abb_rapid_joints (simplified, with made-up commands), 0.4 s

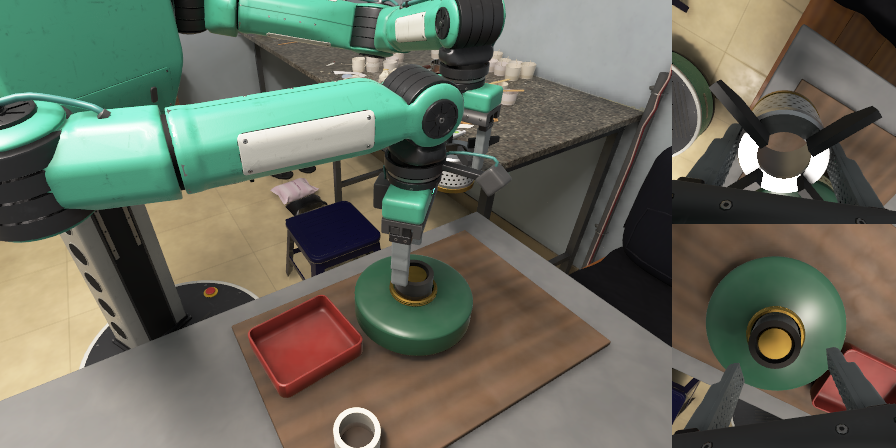R joints 86 7 -89 62 -94 89 -137, 703 11 134, 0 0 -100, 22 -98 0, 76. L joints 75 35 -64 84 74 -104 126, 679 233 173, 1 1 -100, 99 -14 1, 74. Torso joints 616. Base. Camera 874 -399 518, -46 66 -60, 84 54 -4
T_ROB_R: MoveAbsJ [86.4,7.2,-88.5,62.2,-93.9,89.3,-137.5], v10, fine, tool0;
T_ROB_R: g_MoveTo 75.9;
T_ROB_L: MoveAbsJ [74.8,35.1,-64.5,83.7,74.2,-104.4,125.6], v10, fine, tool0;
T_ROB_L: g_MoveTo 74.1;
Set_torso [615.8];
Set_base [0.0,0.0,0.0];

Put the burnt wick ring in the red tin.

T_ROB_R: MoveAbsJ [84.4,4.8,-89.6,57.7,-95.0,87.0,-139.4], v100, fine, tool0;
T_ROB_L: MoveAbsJ [74.8,35.1,-64.4,83.8,74.3,-104.5,125.7], v10, fine, tool0;
T_ROB_L: g_MoveTo 60.0;
Set_base [0.1,0.0,0.0];
